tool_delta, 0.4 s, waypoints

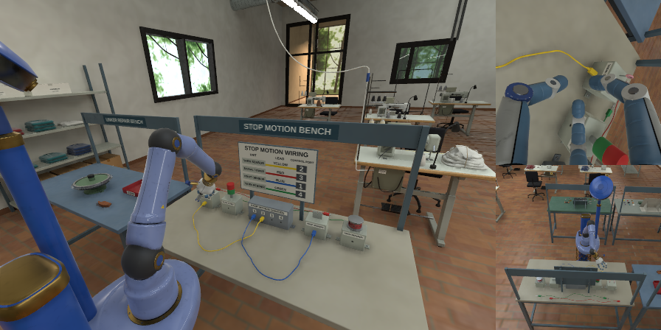R -273 576 1026, -41 78 48, 40 -32 86, 32, tips 0 -24 147, 21 12 147, -21 12 147. Base. Camera 1604, -2 37 93, 100 5 0

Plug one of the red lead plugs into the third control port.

R501500502500500500501t500500500i500500500m500500500 B548581499
